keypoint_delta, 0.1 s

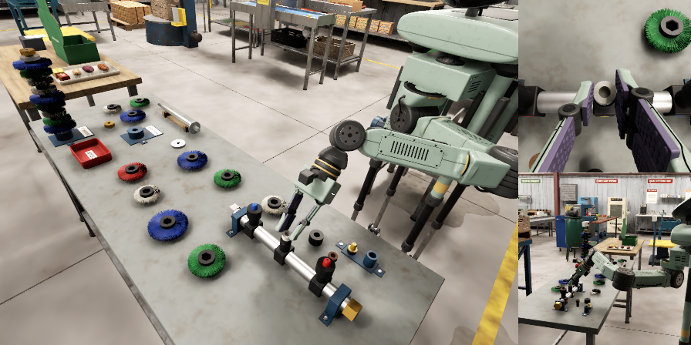R 95 494 429, -46 77 -44, -69 0 72, 22. Base. Camera 617, 3 61 79, 100 -5 0

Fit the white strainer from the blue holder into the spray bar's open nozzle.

R500506500497500503503500497
